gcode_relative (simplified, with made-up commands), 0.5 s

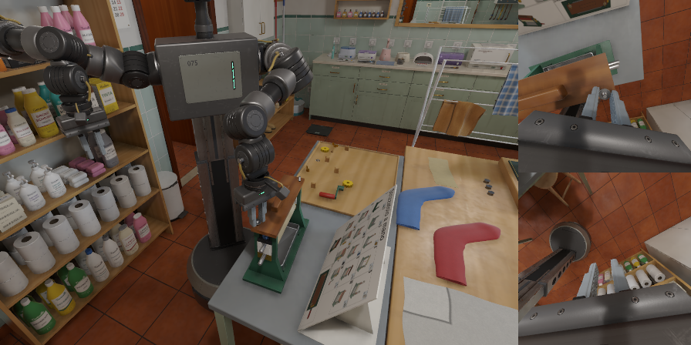R 349 -391 1230, 0 0 -100, 48 -88 0, 24. L 615 19 1081, 0 0 -100, 35 -94 0, 21. Base. Camera 1166 -127 1614, -80 23 -55, 29 96 -3

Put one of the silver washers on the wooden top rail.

T2 G91 G1 X-0.2 Y-0.3 Z-7.3 A0.0 B-0.2 C0.0 S11.3
